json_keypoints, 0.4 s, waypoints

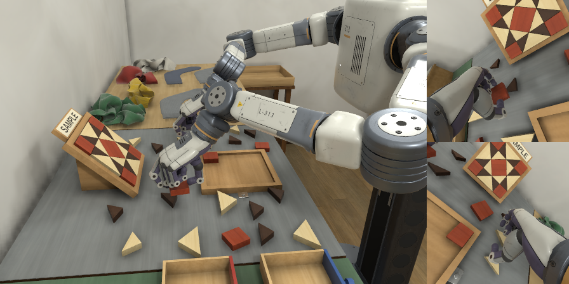R 554 -34 50, 0 0 -100, 99 13 0, 29, tips 16 16 107, 16 77 107, 6 43 74, -10 41 65, -21 40 58. L 603 239 52, 0 0 -100, -99 -15 0, 22, tips 17 -21 107, 17 -72 108, 6 -44 66, -10 -40 59, -21 -40 54. Camera 587 899 475, -8 -90 -43, -100 9 0
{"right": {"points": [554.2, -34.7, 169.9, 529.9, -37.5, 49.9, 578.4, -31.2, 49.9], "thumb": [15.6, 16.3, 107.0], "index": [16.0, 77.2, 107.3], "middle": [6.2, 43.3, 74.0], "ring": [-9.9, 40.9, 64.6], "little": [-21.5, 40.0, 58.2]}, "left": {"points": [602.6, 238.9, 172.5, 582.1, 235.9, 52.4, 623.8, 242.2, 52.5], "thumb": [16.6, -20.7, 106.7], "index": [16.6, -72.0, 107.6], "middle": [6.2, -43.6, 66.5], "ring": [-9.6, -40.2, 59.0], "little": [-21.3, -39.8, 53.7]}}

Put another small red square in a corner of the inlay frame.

{"right": {"points": [581.3, -85.3, 153.3, 557.2, -90.2, 33.3, 605.2, -79.8, 33.3], "thumb": [15.9, 16.2, 107.0], "index": [15.9, 77.3, 107.2], "middle": [6.2, 43.3, 74.2], "ring": [-9.9, 39.9, 65.6], "little": [-21.3, 38.9, 59.6]}, "left": {"points": [526.6, 169.6, 167.8, 512.9, 169.8, 47.8, 540.3, 170.4, 47.8], "thumb": [16.7, -27.3, 104.6], "index": [17.1, -64.8, 105.2], "middle": [6.2, -44.6, 62.8], "ring": [-10.6, -41.9, 56.7], "little": [-21.5, -41.6, 50.6]}}
